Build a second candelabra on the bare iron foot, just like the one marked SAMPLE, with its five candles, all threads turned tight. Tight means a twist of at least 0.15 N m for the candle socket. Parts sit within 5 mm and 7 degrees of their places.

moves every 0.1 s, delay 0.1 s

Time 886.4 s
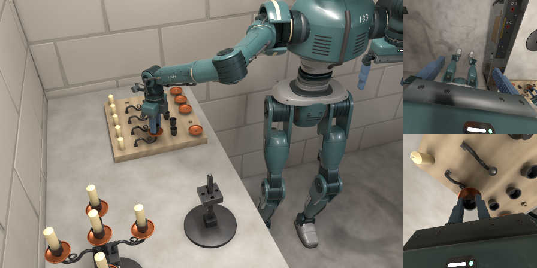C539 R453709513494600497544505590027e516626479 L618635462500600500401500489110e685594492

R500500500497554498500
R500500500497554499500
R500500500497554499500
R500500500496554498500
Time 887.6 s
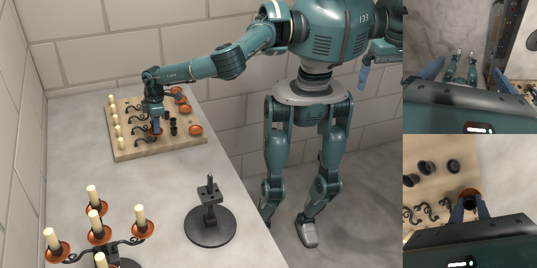C539 R453709513494600498520499402027e515623480 L618635462500600500401500489110e685594492

R500500500496550499500
R500500500498532499500
hold
hold
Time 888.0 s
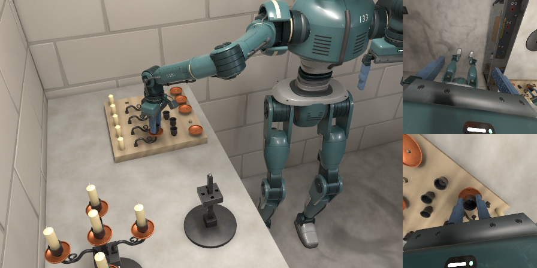C539 R453709513494600498462495408027e515622480 L618635462500600500401500489110e685594492

R500500500500500500500
R500500500500496500510
R500499500501477501500
R500499500503456501500
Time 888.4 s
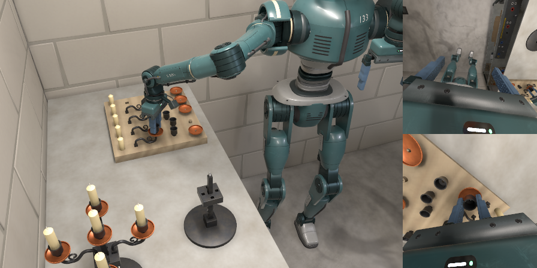C539 R453709513494600498469496405033e515622480 L618635462500600500401500489110e685594492

R500500500503447501500
R500500500503446501500
R500500500503446501500
R500500500503446502500
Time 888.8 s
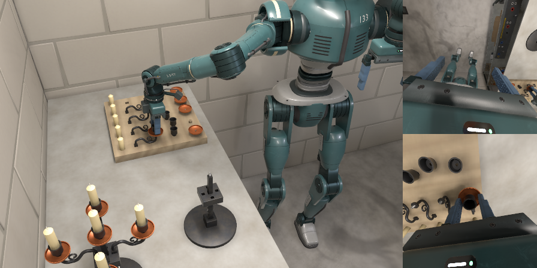C539 R453709513494600497546500411037e515622480 L618635462500600500401500489110e685594492

R500500500503446502500e501505499
R500500500504446501500
R500500500504446501500
R500500500503447502500
